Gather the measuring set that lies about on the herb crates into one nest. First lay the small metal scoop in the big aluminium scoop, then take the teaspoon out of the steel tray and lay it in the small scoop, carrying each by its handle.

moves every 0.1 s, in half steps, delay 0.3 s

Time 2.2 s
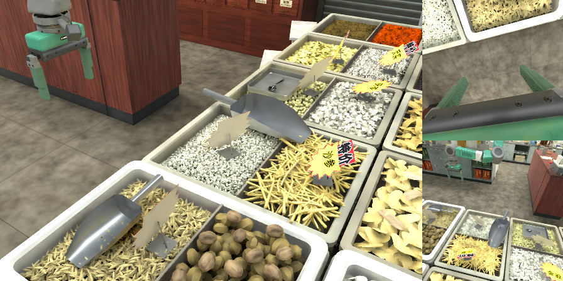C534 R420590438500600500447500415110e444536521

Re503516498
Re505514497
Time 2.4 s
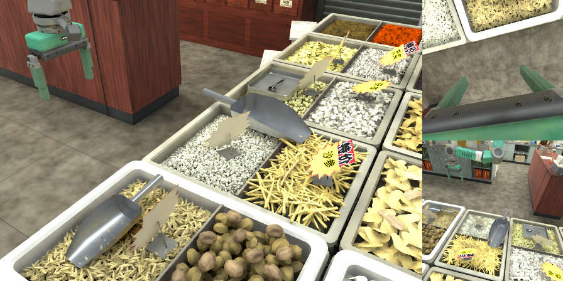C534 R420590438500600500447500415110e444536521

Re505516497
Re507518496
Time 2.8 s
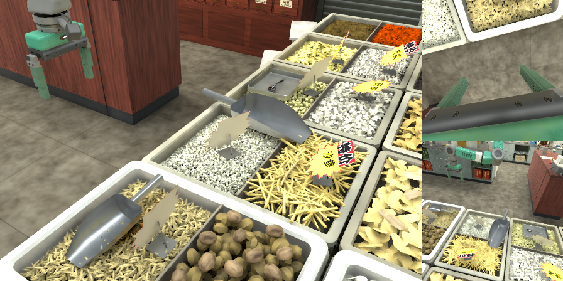C534 R420590438500600500447500415110e445539521

Re506522494
Re507524493
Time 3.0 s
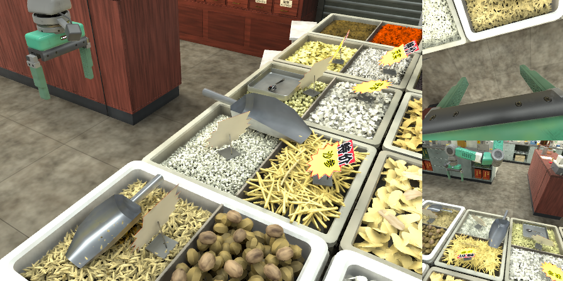C534 R420590438500600500447500415110e445541521

Re509526492
Re508526490
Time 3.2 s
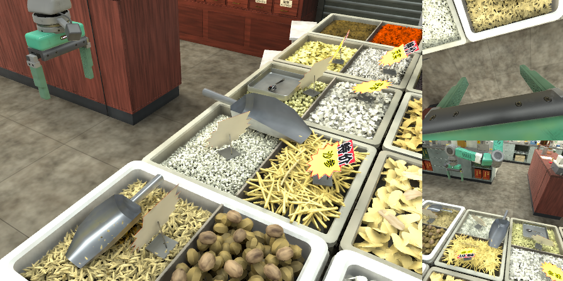C534 R420590438500600500447500415110e446543520

Re508528490
Re508528490
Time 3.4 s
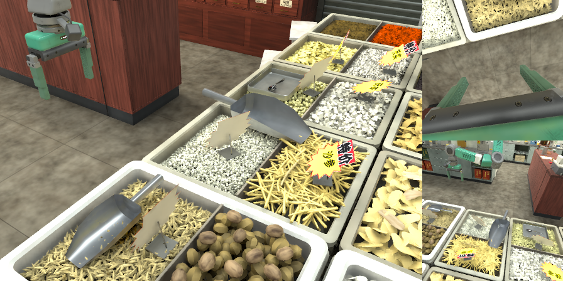C534 R420590438500600500447500415110e446545520

R500500500e508530490
Re509528488
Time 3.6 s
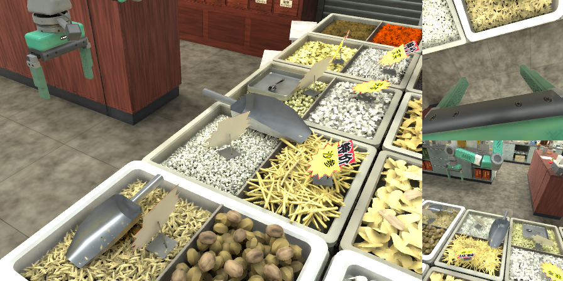C534 R420590438500600500447500415110e447548519

Re509528488
Re509528488
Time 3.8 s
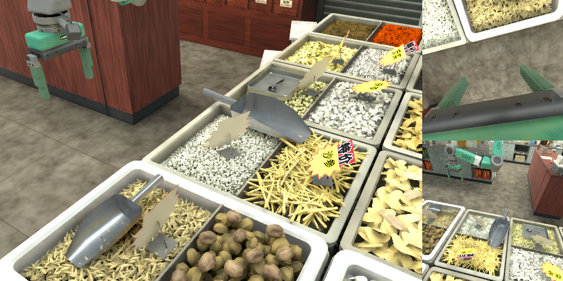C534 R420590438500600500447500415110e448551518

Re509528488
Re508528486
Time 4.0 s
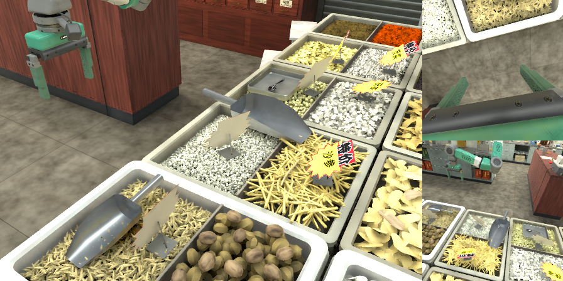C534 R420590438500600500447500415110e449554517

Re508528486
Re508524486
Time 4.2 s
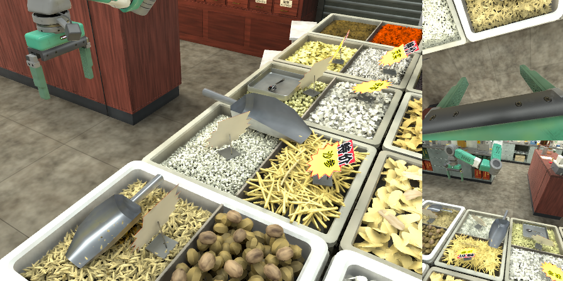C534 R420590438500600500447500415110e450556516

Re511518488
Re514514489
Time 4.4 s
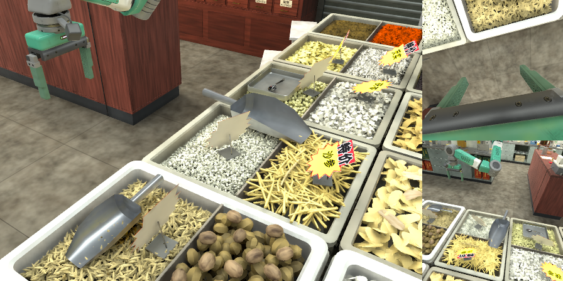C534 R420590438500600500447500415110e451559514

Re518508487
Re519506488
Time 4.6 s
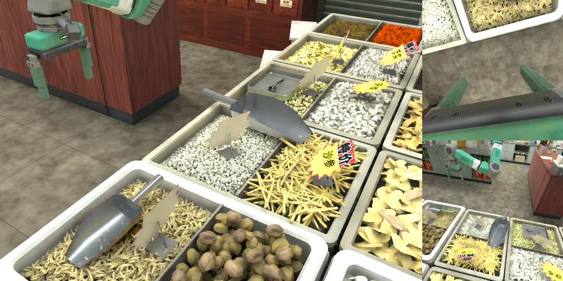C534 R420590438500600500447500415110e452562513

Re519504488
Re517506489
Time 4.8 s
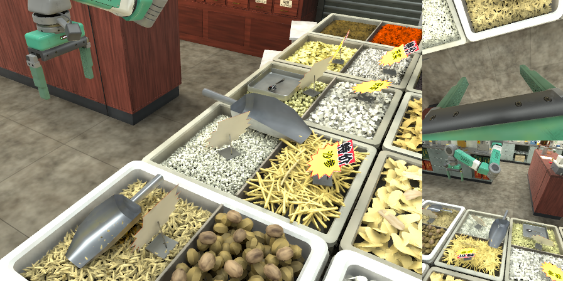C534 R420590438500600500447500415110e453563512

Re517506489
Re515506490
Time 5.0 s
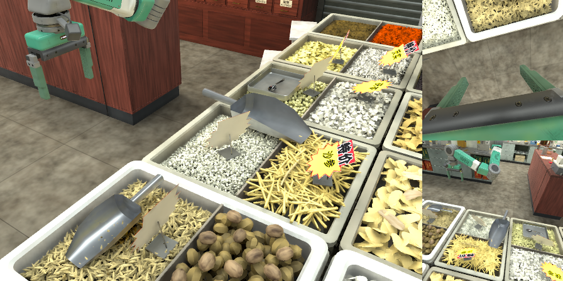C534 R420590438500600500447500415110e455564510

Re513504490
Re511506491
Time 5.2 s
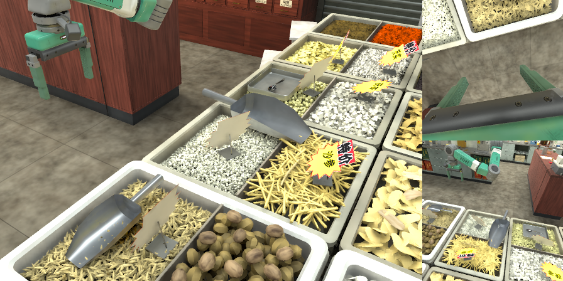C534 R420590438500600500447500415110e457564509

Re511504491
Re511506491
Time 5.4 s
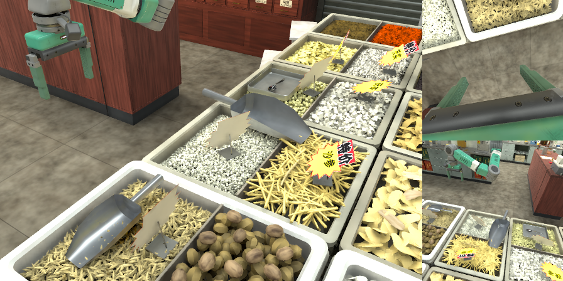C534 R420590438500600500447500415110e458565508

Re509506492
Re507506493
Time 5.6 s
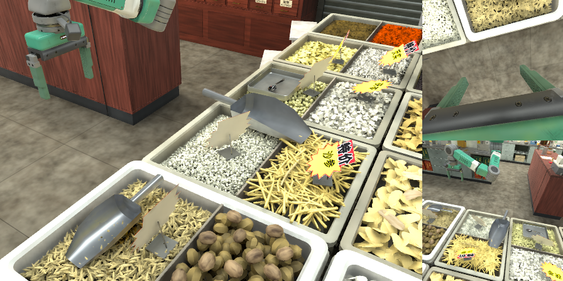C534 R420590438500600500447500415110e459565507

Re507504493
Re506506494
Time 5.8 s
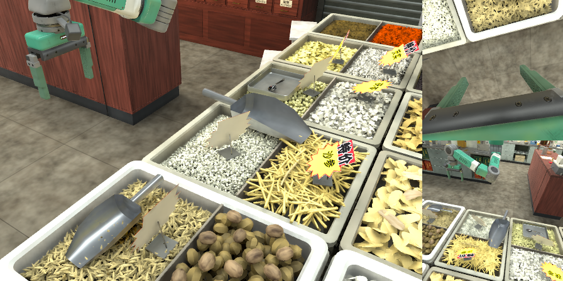C534 R420590438500600500447500415110e460566507

Re506506494
Re506506494
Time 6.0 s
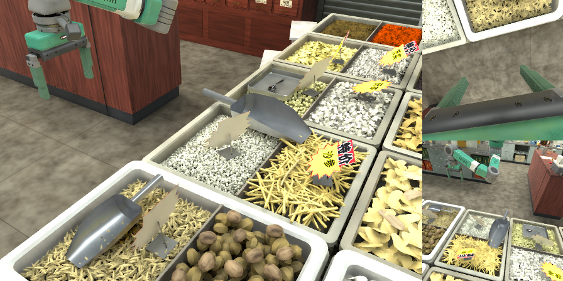C534 R420590438500600500447500415110e461566506

R500502500e504506495
Re502506496
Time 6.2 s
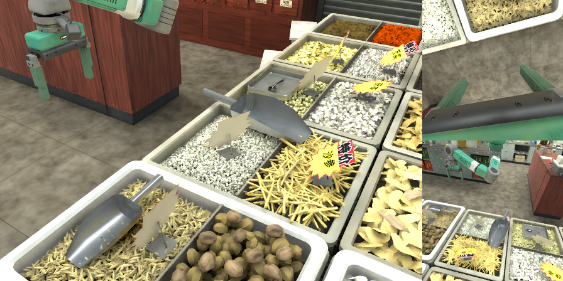C534 R420590438500600500447500415110e462567505

Re503502498
hold
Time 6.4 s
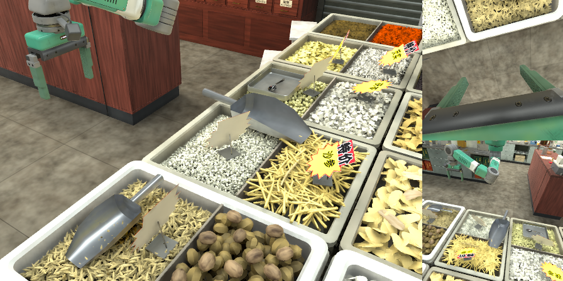C534 R420590438500600500447500415110e462568505

Re501504497
hold
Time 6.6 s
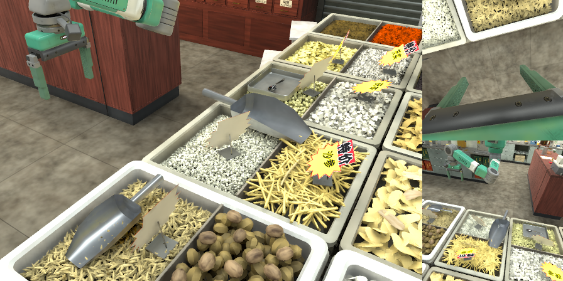C534 R420590438500600500447500415110e462568504

Re501506497
hold
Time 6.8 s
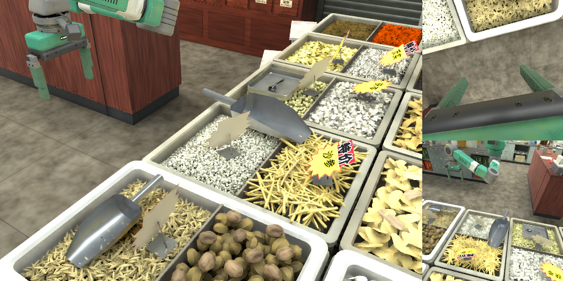C534 R420590438500600500447500415110e463568504

hold
hold
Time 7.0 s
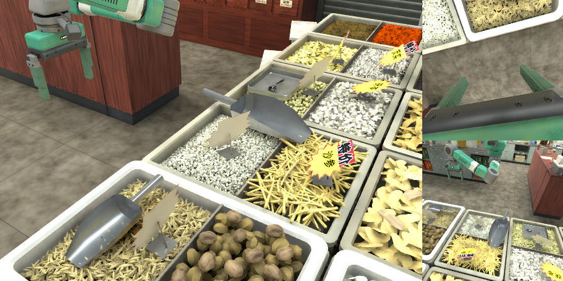C534 R420590438500600500447500415110e463569504

R500504500e500502500
hold
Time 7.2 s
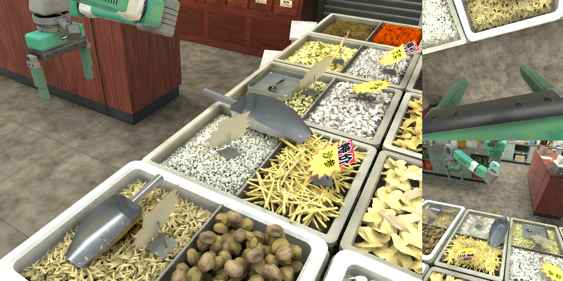C534 R420590438500600500447500415110e463569503

hold
hold
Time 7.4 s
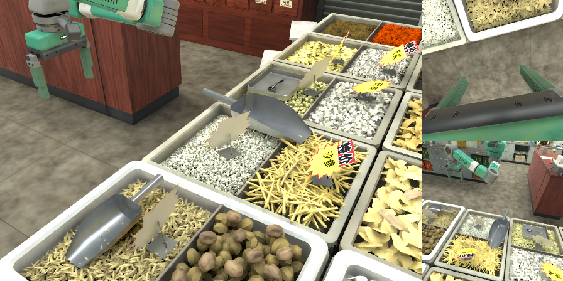C534 R420590438500600500447500415110e463569503

R500500500
hold
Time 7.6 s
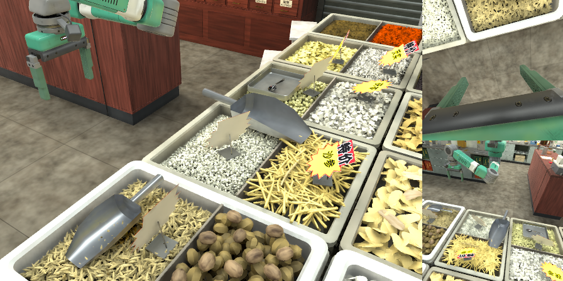C534 R420591438500600500447500415110e463569504

hold
R514508489500504500465e504486507
R529518475500510500500e507478512
R541524467501522502500
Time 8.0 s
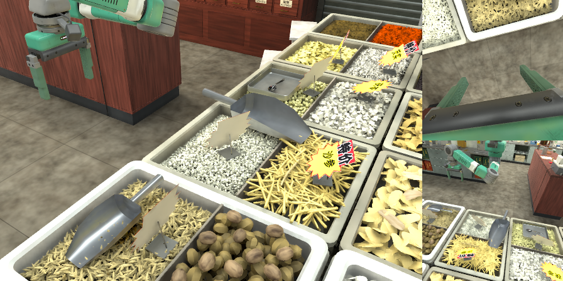C534 R420590438500600500447500415110e463569504

R543522466499532503500
R539524469499538503500
